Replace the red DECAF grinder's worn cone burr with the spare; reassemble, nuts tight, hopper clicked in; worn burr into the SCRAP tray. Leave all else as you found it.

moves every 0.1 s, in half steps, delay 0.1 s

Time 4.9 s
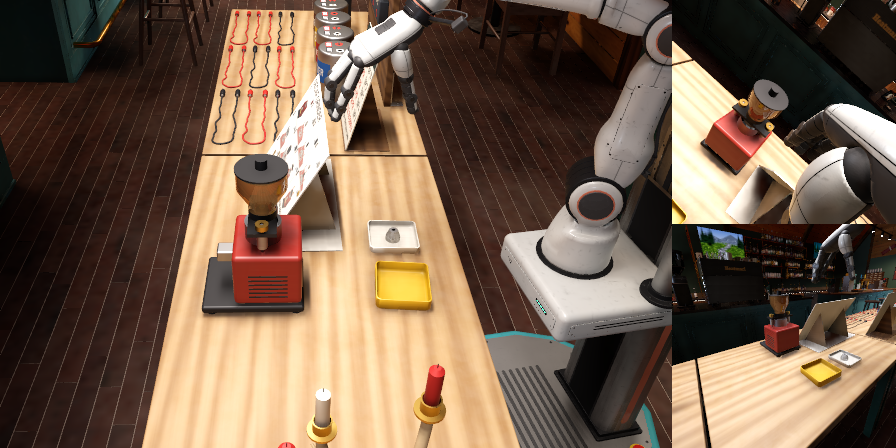C536 R523649560501600500403501478136t521485675i530648677m506649678r482650673l460647646e653596545

hold
B500505500
B500518500
R502498497 B500534500
R503498492 B500545499
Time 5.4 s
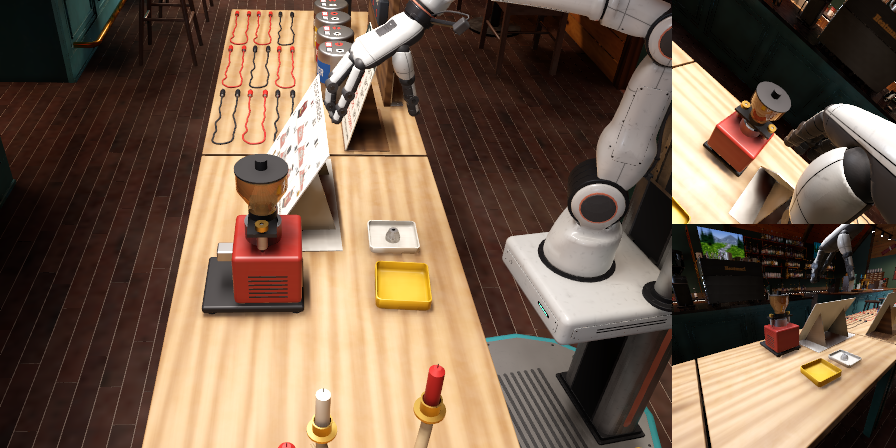C536 R524649556501600499403501478136t521485675i530648677m506649678r482650673l460647646e654596542

B500547499
B500540499
B500527500
hold
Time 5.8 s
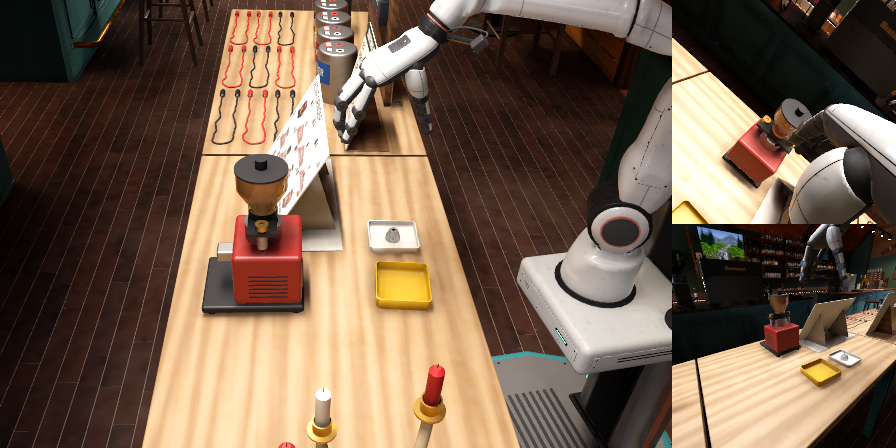C536 R529649536501600500402501478136t521485675i530648677m506649678r482650673l460647646e658596523

hold
hold
hold
hold
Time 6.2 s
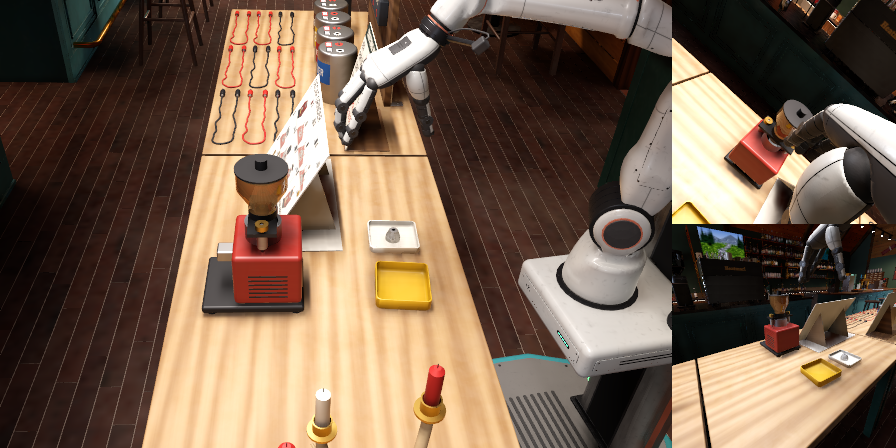C536 R529649536501600500403501478136t521485675i530648677m506649678r482650673l460647646e659596521

hold
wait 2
Ri501500500r500497501
Ri502500500m501500500r500465500l501486506
Ri503500500m502500500r501423476l505444506
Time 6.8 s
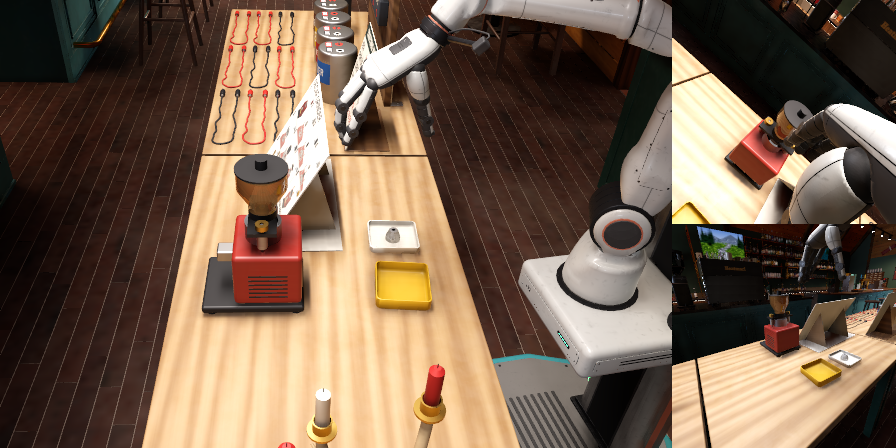C536 R529649536501600500403501478136t521485675i530648677m506649678r482649673l460647646e659596521

Rm503500500r503417439l510413476
Rr504447424l508428440
Ri501500500r502483447l504465437
Rr501498479l501496462
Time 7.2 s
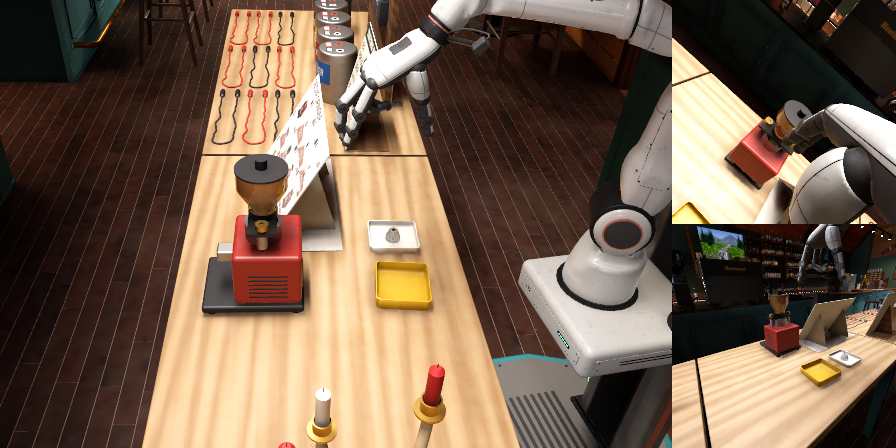C536 R529649536501600500402501478136t521484675i533648677m508649678r485558616l469559624e659596521

Rr500501496
R494500498t500503501i500494501m500497500r500500498l501501495
R472498496500502500500t500509501i500492501m500491500
R443496493500506500500t500511501m500489500r500500499
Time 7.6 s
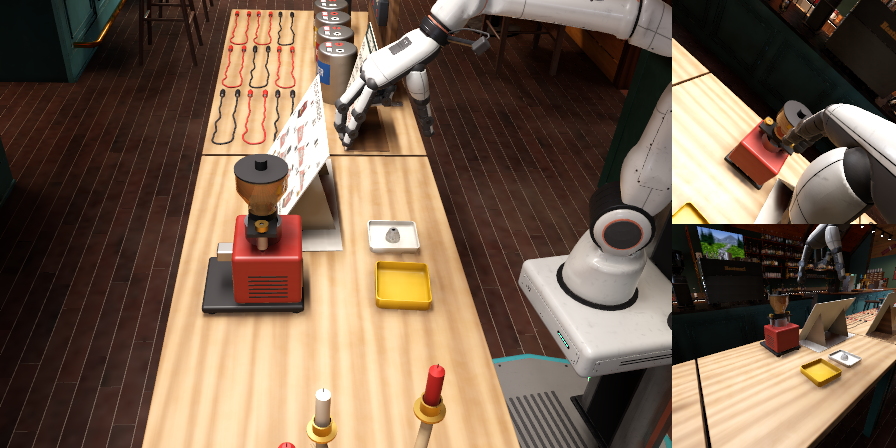C536 R529649536501600500403501478136t521485675i534647677m509649678r486557595l470555586e658596521

R418496488500508500500t500506500i500495500m500495500
R401498485501508503500t499500500i500499500
R395498483501508503500t500509501i500494500m500495500r500500498l501500499
R395496483501508503500t500502500i500499500m500497500r500500501l501500500
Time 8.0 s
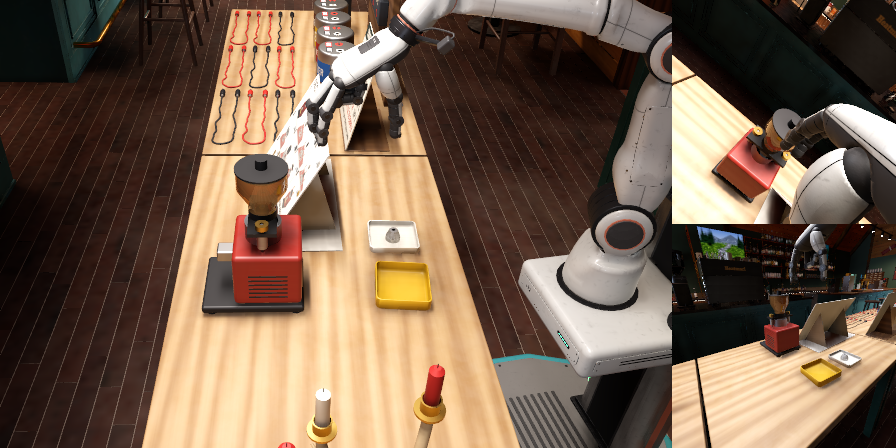C536 R512648534501600500401501483124t521494676i533638678m509640678r486557594l470555584e644596525

R394496485500508504500t500508501i500497500m500497500r500500499l500500499
R394496485500510504500t500496500i500502500m500501500r500500501l500500501
R395496486500510504500t500497500
R401498485500508504500
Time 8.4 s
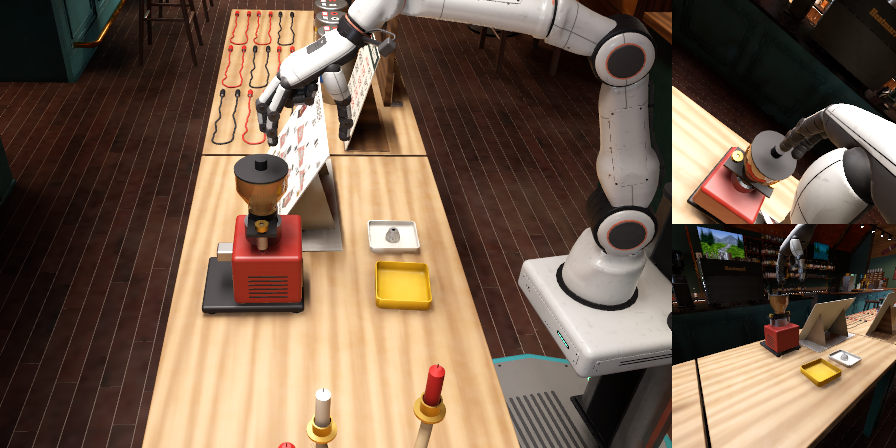C536 R488648530502600500401502489115t521500677i533636678m509636678r486557593l470555584e621600527

R418498488500506504500
R442498492500506504500
R472496496
hold
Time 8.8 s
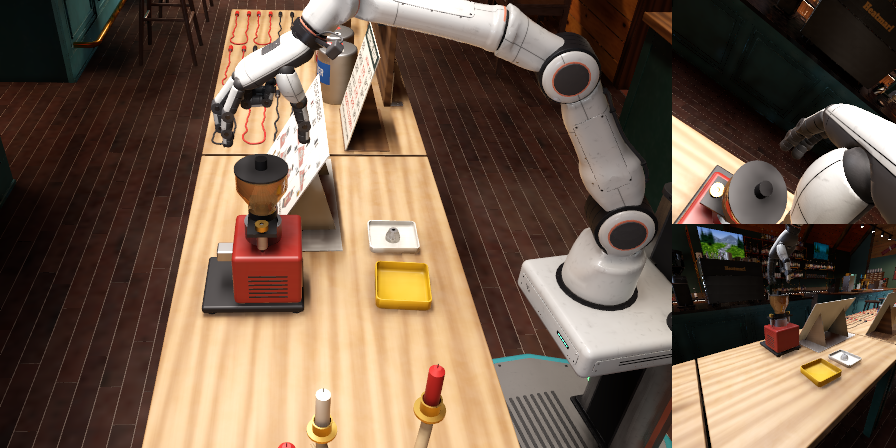C536 R470648527502600500400502495120t521496677i533637678m509637678r486557594l470555585e602609527

hold
R502496501
hold
hold
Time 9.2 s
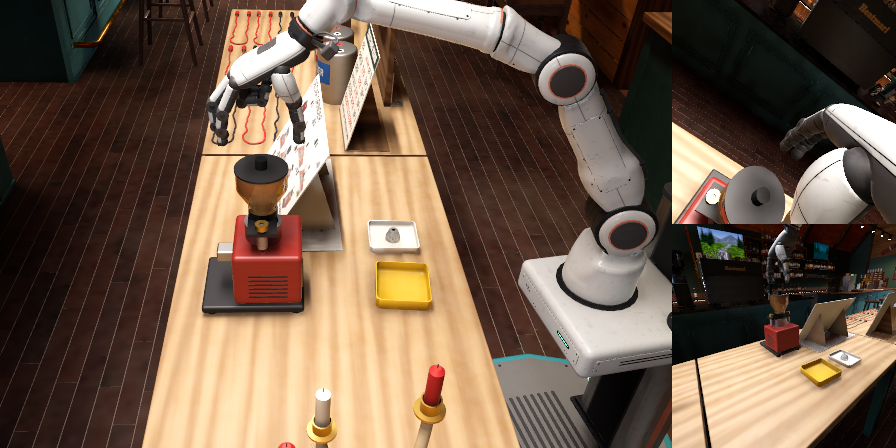C536 R469647527500600500400500495120t521496677i533637678m509637678r486557594l470555585e602609527

hold
hold
R504496500
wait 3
R499516502
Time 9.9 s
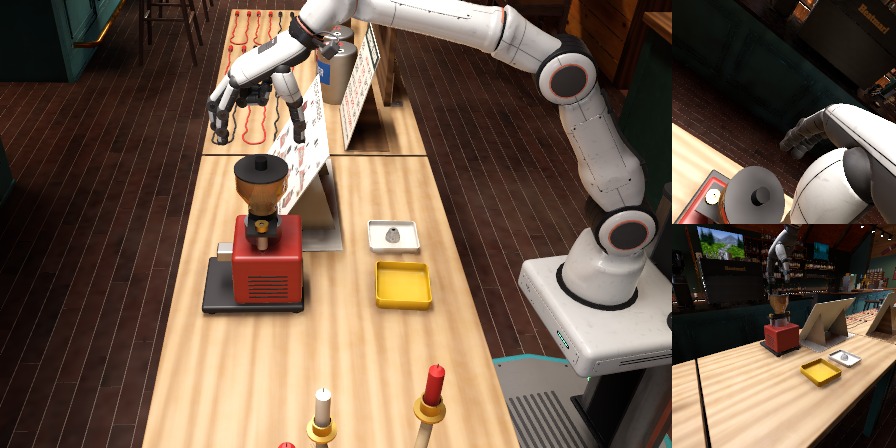C536 R469647527500600500400500495120t521496677i533637678m509637678r486557594l470555585e602609527

R497536501
R496550500
R497556501
R499558502
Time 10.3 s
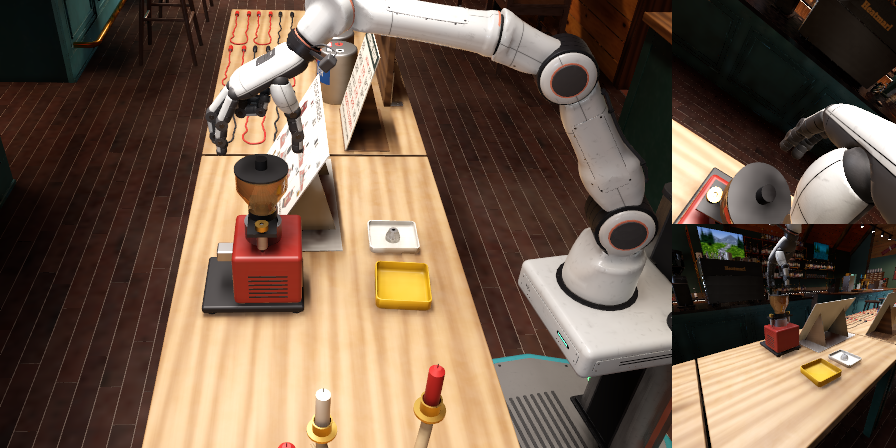C536 R468654527500600500400500495120t521496677i533637678m509637678r486557594l470555585e603608527

R502554501
R503548499
R503536499
R503518499
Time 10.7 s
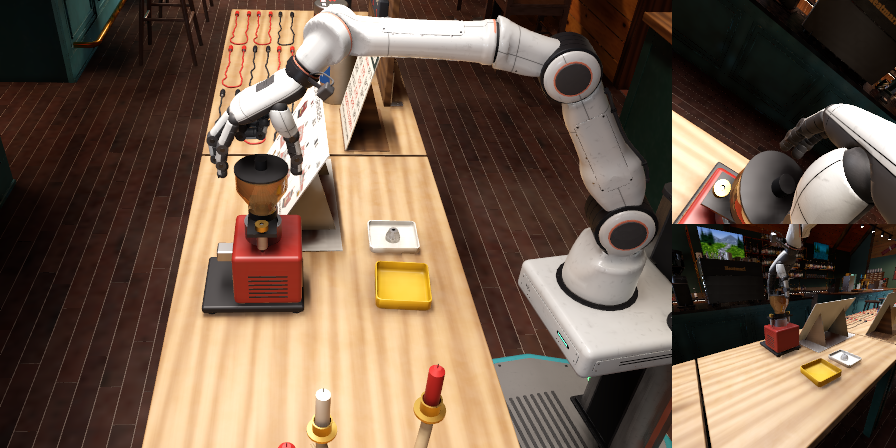C536 R468667528500600500400500495120t521496677i533637678m509637678r486557594l470555585e604608527

hold
R502498501
hold
hold
hold
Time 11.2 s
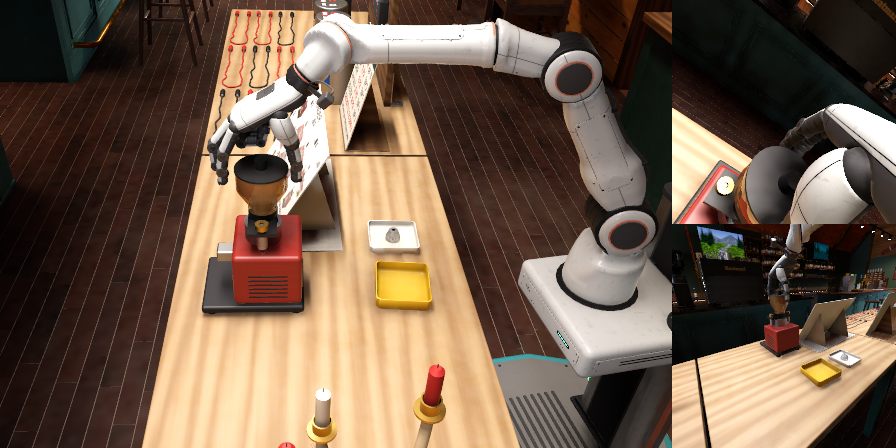C536 R468669527500600500400500495120t521496677i533637678m509637678r486557594l470555585e604607527

Rt500504500i500495500m500494500
Rt500510500i500490500m500489500
Rt500510500i500489500m500488500
Rt500510500i500489500m500488500
Rt500496500i500489500m500490500
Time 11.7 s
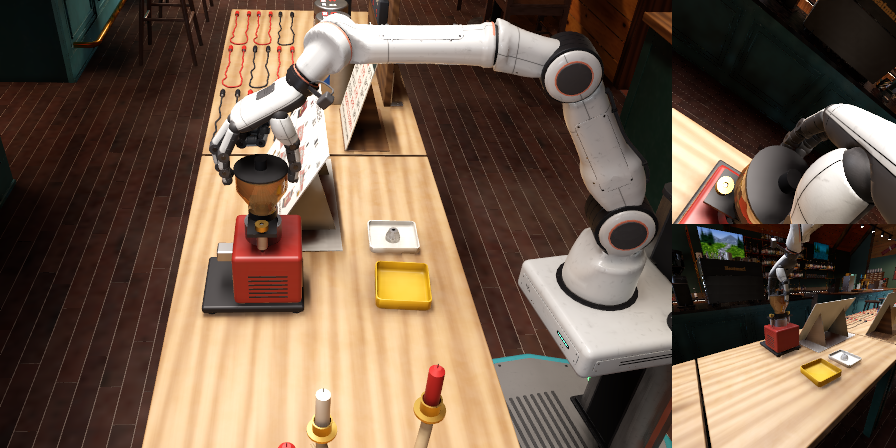C536 R468669528500600500400500495102t521503677i533627678m509626678r486557594l470555585e604607527

Rt500505500i500499500m500499500r500500499l500500499
Rt501518500i500498500m500497499r500500496l501500496
Rt501531499i499492500m500491498
Rt501531499i499488500m500488498r500500496l501501496
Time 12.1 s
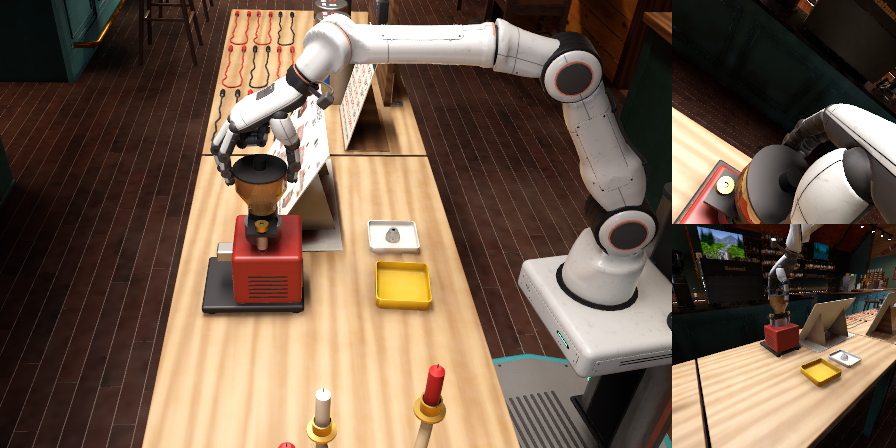C536 R468669528500600500400500495096t522506677i534623678m509623678r486557591l470556582e604607527

Rt501532498i499482499m500482497r500500496l501501496
R502494501r500500496
R502492501r500501496l501501497
R502492501t501533497i499484499r500501496l500501497
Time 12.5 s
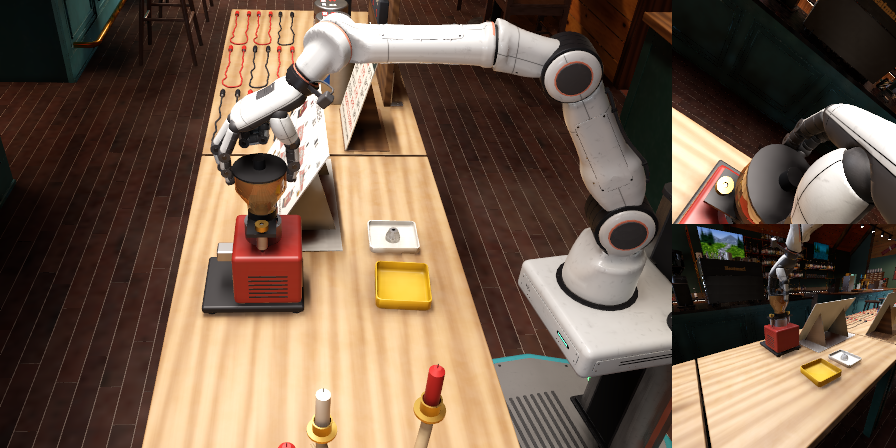C536 R468669528500600500400500495094t521507677i534622678m509621678r486557587l470557578e604607527

R500490500
R503488499r500501496l500501497
R503488499
R503484499
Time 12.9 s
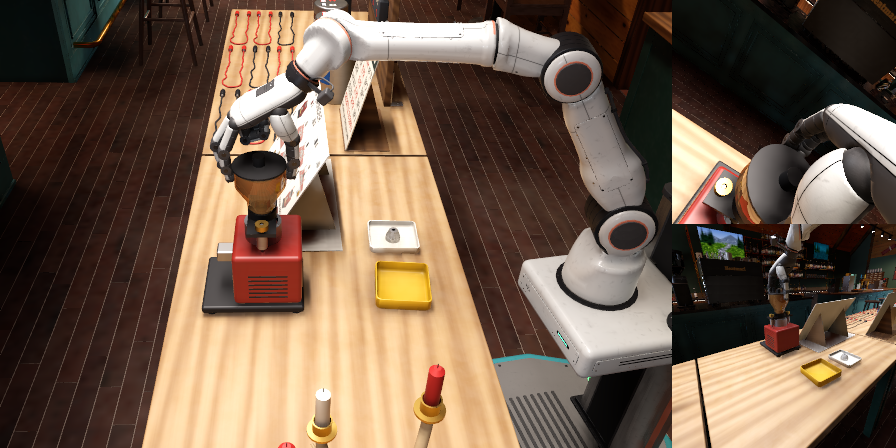C536 R468667527500600500400500495093t521507677i534622678m509621678r486558582l470558574e604607527

R503474499500498500500r499502498l500501498
R504466498
R507466497
R518476483r499502499
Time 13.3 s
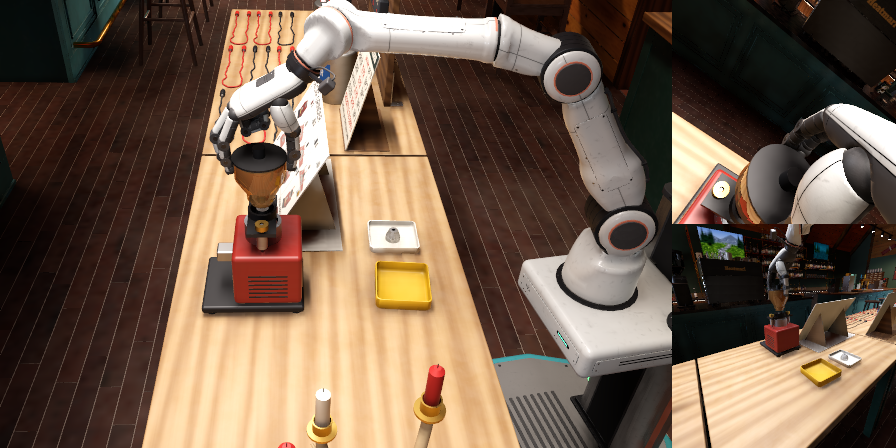C536 R468662527500600500400500494093t521507677i534622678m509621678r486560580l469559572e604608527

R538490462
R555498443
R566498433
R568500429
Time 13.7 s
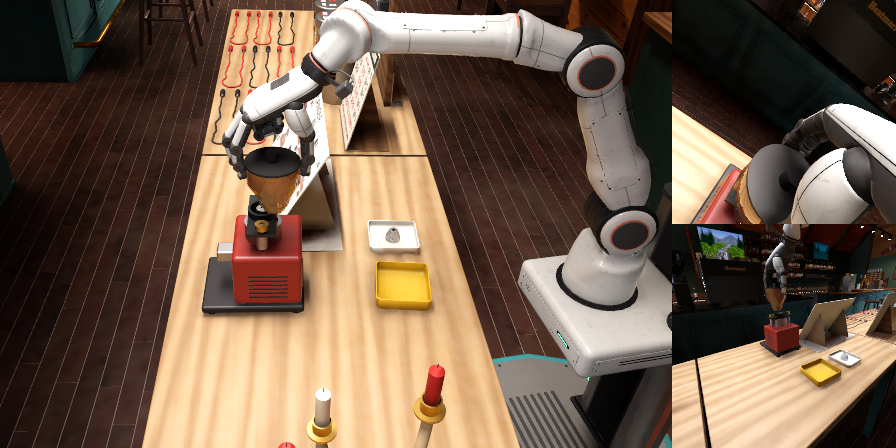C536 R477660518500600500400500494093t521507677i534622678m509621678r485561579l469559572e611604524

R567504431
R556522441
R546548453
R538570462
